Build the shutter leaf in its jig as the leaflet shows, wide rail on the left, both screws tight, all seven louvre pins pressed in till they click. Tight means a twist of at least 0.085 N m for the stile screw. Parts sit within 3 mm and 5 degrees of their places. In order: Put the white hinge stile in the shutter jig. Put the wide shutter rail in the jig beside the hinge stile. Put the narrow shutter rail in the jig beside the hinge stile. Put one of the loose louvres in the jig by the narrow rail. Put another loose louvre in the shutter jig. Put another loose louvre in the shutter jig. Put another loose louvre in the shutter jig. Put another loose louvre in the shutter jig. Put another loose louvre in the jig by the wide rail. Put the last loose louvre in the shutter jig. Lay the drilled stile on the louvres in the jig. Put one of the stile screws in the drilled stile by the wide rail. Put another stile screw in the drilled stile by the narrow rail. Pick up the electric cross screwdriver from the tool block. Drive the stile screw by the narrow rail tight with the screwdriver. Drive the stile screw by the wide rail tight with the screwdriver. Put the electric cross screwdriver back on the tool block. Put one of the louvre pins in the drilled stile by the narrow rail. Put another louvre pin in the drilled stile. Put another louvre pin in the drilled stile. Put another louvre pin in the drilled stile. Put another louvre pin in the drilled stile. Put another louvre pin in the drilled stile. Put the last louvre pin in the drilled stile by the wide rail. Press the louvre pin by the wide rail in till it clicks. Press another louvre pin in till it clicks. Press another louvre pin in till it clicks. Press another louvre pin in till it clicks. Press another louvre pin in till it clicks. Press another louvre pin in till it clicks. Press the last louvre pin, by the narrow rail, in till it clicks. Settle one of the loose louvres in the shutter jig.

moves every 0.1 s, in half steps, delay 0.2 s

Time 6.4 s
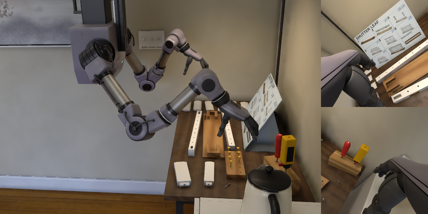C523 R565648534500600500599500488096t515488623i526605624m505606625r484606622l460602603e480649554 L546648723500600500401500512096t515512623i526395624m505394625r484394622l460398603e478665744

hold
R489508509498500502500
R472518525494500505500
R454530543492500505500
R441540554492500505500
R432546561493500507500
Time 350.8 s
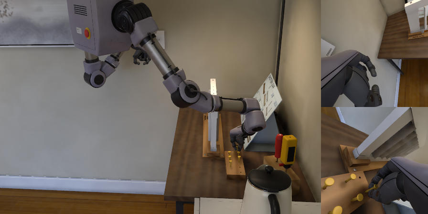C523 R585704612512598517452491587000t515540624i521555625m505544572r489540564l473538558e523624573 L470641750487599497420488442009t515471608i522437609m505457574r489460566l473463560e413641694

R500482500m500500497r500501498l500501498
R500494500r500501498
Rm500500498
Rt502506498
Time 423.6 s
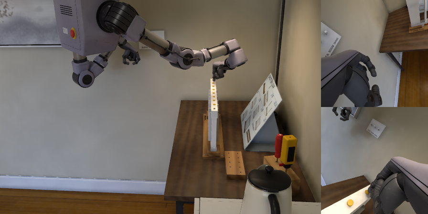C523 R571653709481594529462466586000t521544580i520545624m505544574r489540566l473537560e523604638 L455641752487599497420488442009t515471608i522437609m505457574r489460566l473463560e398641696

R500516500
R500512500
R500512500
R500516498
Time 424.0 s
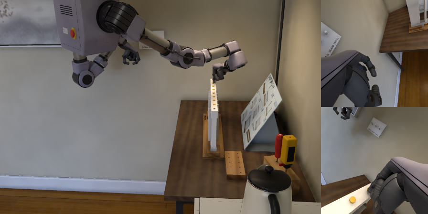C523 R571656709481594529462466586000t521544580i520545624m505544574r489540566l473537560e523603638 L455641752487599497420488442009t515471608i522437609m505457574r489460566l473463560e398641696

R498520498
R496524498
hold
Ri500506502
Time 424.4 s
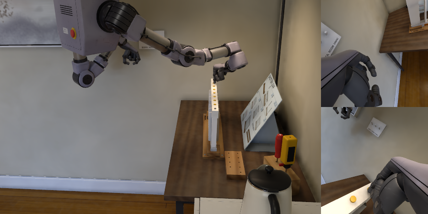C523 R572656709481594529462466586000t521543580i520544623m505544574r489540566l473537560e524602639 L455641752487599497420488442009t515471608i522437609m505457574r489460566l473463560e398640696

hold
Ri501507502
R492520497i500504502
R490506497
R491490495i500504501
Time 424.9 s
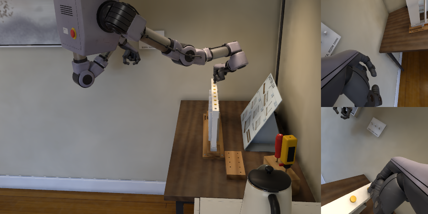C523 R572656709481594529462466586000t521543580i520545624m505544574r489540566l473537560e524601639 L455642752487599497420488442009t515471608i522437609m505457574r489460566l473463560e398641696

R492480477i500503501
R496476456i500501500
R492490444i500498499
R493502450
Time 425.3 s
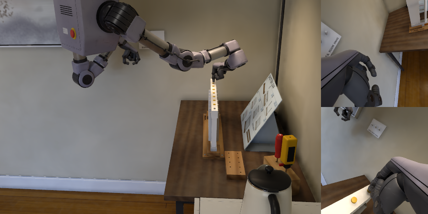C523 R571653706481594529462466586000t521544580i521550625m505544574r489540566l473537560e522606636 L455641752487599497420488442009t515471608i522437609m505457574r489460566l473463560e398641696

R496510464500500502500i500496499
R498516480
R497518490i500498500
R498516498i500501500
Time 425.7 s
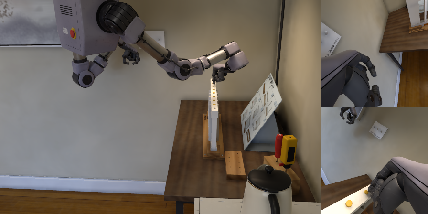C523 R569654697481594529463466586000t521544580i520546624m505544574r489540566l473537560e519614628 L455641752487599497420488442009t515471608i522437609m505457574r489460566l473463560e398641696

R498514500
R498516500
R494520499
R494524499
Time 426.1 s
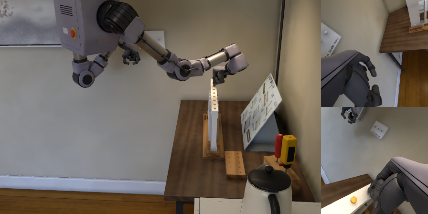C523 R569656696481594529463466586000t521544580i520545623m505544574r489540566l473537560e519614627 L455641752487599497420488442009t515471608i522437609m505457574r489460566l473463560e398641696

Ri500503501
hold
hold
R494504499i500504502
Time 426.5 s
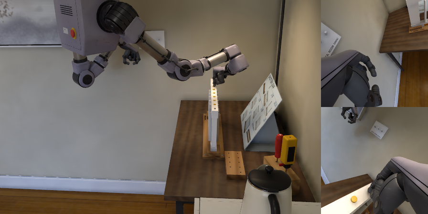C523 R569656696480594529462465586000t521543580i520544623m505544574r489540566l473537560e519614627 L455641752487599497420488442009t515471608i522437609m505457574r489460566l473463560e398640696

R495488494
R498480478i500505501
R500478458i500501500
R497488446i500499500
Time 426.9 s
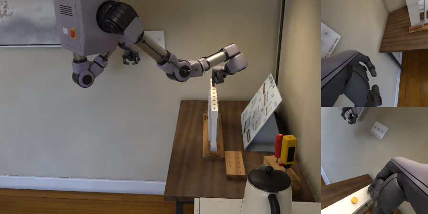C523 R569655695480594529463466586000t521544580i520548625m505544574r489540566l473537560e519615626 L454642752487599497420487442009t515471608i522437609m505457574r489460566l473463560e398641696

R493500450
R495510466
R498518478
R497518492
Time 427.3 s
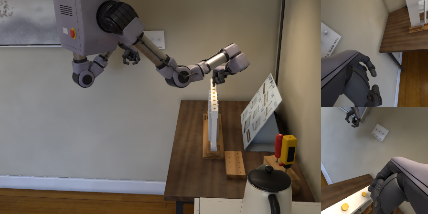C523 R568653685481594528463466586000t521544580i520548625m505544574r489540566l473537560e518619617 L455641752487599497420488442009t515471608i522437609m505457574r489460566l473463560e398641696

R498516498
R498514500
R496516500
R494520501
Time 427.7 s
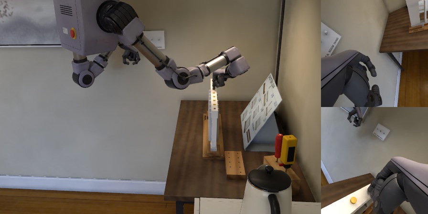C523 R568656683481594529463466586000t521544580i520547625m505544574r489540566l473537560e517620615 L455641752487599497420488442009t515471608i522437609m505457574r489460566l473463560e398641696

R494524501
hold
hold
hold
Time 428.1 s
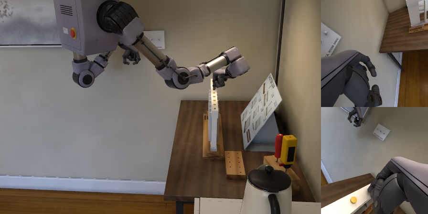C523 R568656684481594529462465586000t521544580i520546624m505544574r489540566l473537560e517620615 L455641752487599497420488442009t515471608i522437609m505457574r489460566l473463560e398640696

hold
R496506498
R497490494i500502501
R498480476
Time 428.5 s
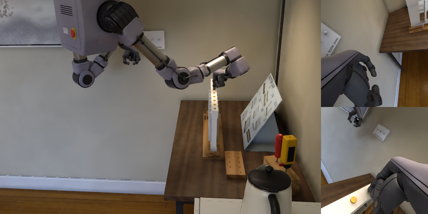C523 R568656683480594529462465586000t521544580i520547624m505544574r489540566l473537560e517620615 L455642752487599497420488442009t515471608i522437609m505457574r489460566l473463560e398641696

R500476456i500501500
R497488446i500499500
R493500450i500501500
R494512464i500501500
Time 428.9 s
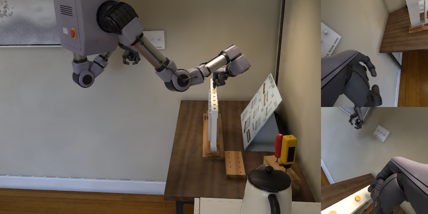C523 R567652677481594528463466586000t521544580i520546624m505544574r489540566l473537560e517621610 L455641752487599497420488442009t515471608i522437609m505457574r489460566l473463560e398641696

R498518478
R499518492
R498516498
R496514500
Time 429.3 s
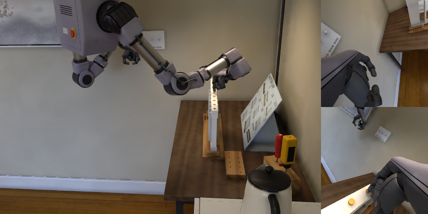C523 R566655670481594529463466586000t521544580i520547624m505544574r489540566l473537560e516623602 L455641752487599497420488442009t515471608i522437609m505457574r489460566l473463560e398641696

R496516500i500503502
R494520501
R492524501i500501501
R492524501
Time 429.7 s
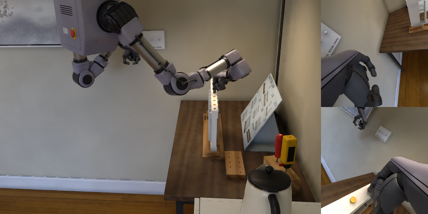C523 R566656670481594529462466586000t521544580i520546624m505544574r489540566l473537560e515623602 L455641752487599497420488442009t515471608i522437609m505457574r489460566l473463560e398640696

R492524501
hold
Ri500501500
R492520499i500502501
R494506499
R497490494
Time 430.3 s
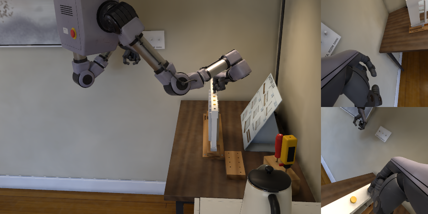C523 R566656671480594529462465586000t521544580i520546624m505544574r489540566l473537560e515623602 L455641752487599497420488442009t515471608i522437609m505457574r489460566l473463560e398641696

R498480478
R500476458
R497488446
R495500448
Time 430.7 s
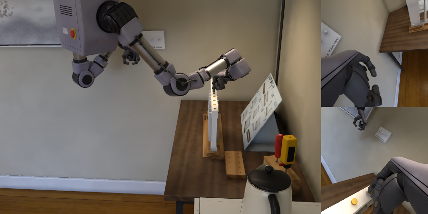C523 R566654669480594529463466586000t521544580i520548625m505544574r489540566l473537560e515623600 L455641752487599497420488442009t515471608i522437609m505457574r489460566l473463560e398641696

R495510466
R498518480
R497520492
R498516496
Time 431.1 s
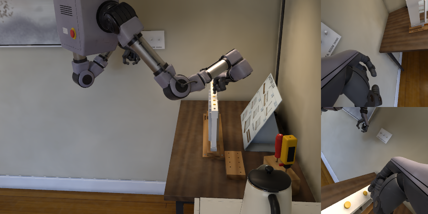C523 R565653659481594528463466586000t521544580i520548625m505544574r489540566l473537560e515622589 L455641752487599497420488442009t515471608i522437609m505457574r489460566l473463560e398641696

R498514500
R496516500
R494520501i500499500
R494524501
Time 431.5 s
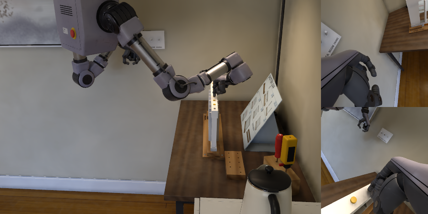C523 R565656657480594529463466586000t521544580i520548625m505544574r489540566l473537560e514623588 L455641752487599497420488442009t515471608i522437609m505457574r489460566l473463560e398641696

R494524501
Ri500501500
hold
Ri500501500
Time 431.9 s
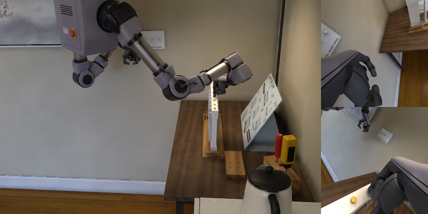C523 R564656658480594529462465586000t521544580i520547624m505544574r489540566l473537560e514623588 L455641752487599497420488442009t515471608i522437609m505457574r489460566l473463560e398640696

R494518499i500501500
R496504498
R499488494
R500478476
R500476456i500501500
R497488446
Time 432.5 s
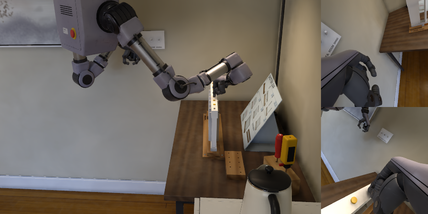C523 R564655657480594529463466586000t521544580i520545624m505544574r489540566l473537560e514623588 L455642752487599497420488442009t515471608i522437609m505457574r489460566l473463560e398641696

R493500448i500501500
R494510464i500501500
R498518478
R497518492i500501500
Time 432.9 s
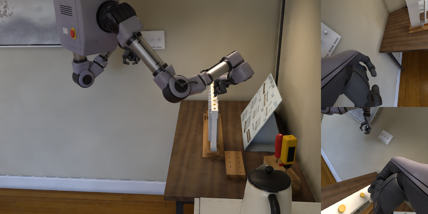C523 R564652647481594528463466586000t521544580i520545624m505544574r489540566l473537560e514620576 L455641752487599497420488442009t515471608i522437609m505457574r489460566l473463560e398641696

R498516498
R498514500
R496514500i500501500
R494520501
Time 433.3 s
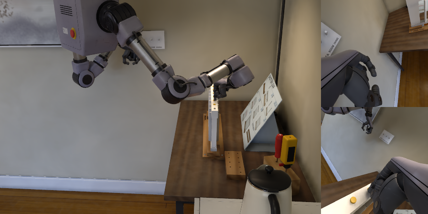C523 R563656644480594529463466586000t521544580i520545623m505544574r489540566l473537560e513620574 L455641752487599497420488442009t515471608i522437609m505457574r489460566l473463560e398641696

R492522501
R494524501
hold
Ri500502501
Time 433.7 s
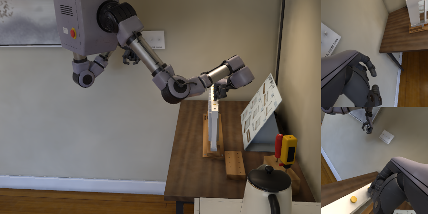C523 R563656645480594529462465586000t521543580i520544623m505544574r489540566l473537560e513620574 L455641752487599497420488442009t515471608i522437609m505457574r489460566l473463560e398640696

R492522501
R492520501i500503501
R494506501i500505502
R498488496
R498478478i500505502
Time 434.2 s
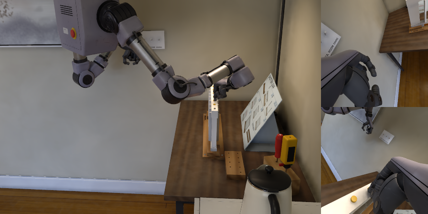C523 R563656644480594529462466586000t521544580i520545624m505544574r489540566l473537560e513620574 L455642752487599497420488442009t515471608i522437609m505457574r489460566l473463560e398641696

R500476456i500501500
R497488446i500498499
R495500450
R496512464i500498499
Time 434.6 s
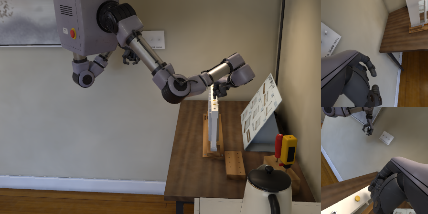C523 R563652638481594528463466586000t521544580i521549625m505544574r489540566l473537560e513617568 L455641752487599497420488442009t515471608i522437609m505457574r489460566l473463560e398641696

R498518478i500499500
R497518492
R496516498
R496514502
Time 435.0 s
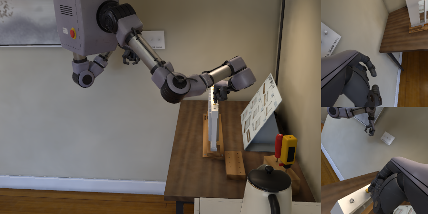C523 R562655632480594529463466586000t521544580i520547624m505544574r489540566l473537560e513613561 L455641752487599497420488442009t515471608i522437609m505457574r489460566l473463560e398641696

R496514502
R494520501i500501500
R492524501
Ri500502501
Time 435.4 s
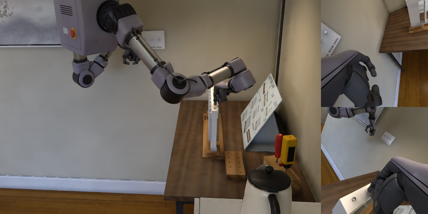C523 R562656632480594529462466586000t521544580i520546624m505544574r489540566l473537560e512613561 L455641752487599497420488442009t515471608i522437609m505457574r489460566l473463560e398640696

hold
hold
R496506500
R498492500
R500480502
